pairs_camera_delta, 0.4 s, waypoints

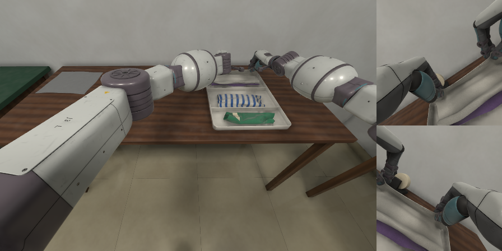R 392 -351 886, -7 17 98, -9 -98 16, 0, tips 22 50 153, 31 64 155, 5 60 154. L 192 -349 882, 5 17 98, -8 98 -17, 0, tips 21 -46 153, 26 -61 154, 6 -58 153. Base. Head 0 49. Camera 1321, 0 -66 -75

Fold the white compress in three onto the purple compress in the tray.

R: position x=+0 y=+23 z=+1 rotation rx=+1.1 ry=-0.3 rz=+0.3 grip=+1 thumb thumb_x=+1 thumb_y=+12 thumb_z=-4 index index_x=-2 index_y=-11 index_z=-4 middle middle_x=+0 middle_y=-3 middle_z=-2 | L: position x=+0 y=+23 z=+1 rotation rx=+1.1 ry=+0.1 rz=+0.0 thumb thumb_x=+3 thumb_y=-23 thumb_z=-8 index index_x=+3 index_y=+17 index_z=-7 middle middle_x=+1 middle_y=+5 middle_z=-3 | base forward=+0 left=+0 turn_left=+0.0 | head pan=+0.1 tilt=-0.1
